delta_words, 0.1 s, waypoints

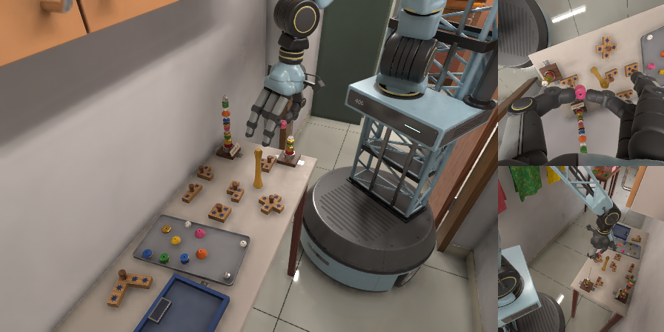R 86 463 750, -7 100 -7, -71 -9 -70, 15, tips 0 -21 157, 30 96 176, 0 17 160, -30 96 176. Base. Camera 1357, -1 63 77, 100 1 0

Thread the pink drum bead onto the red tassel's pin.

R right 20 up 18 away 50 tipaway 1 ccw 7 tipright 1 close 15t500503499i500500500m500495498r500500500 B500500499
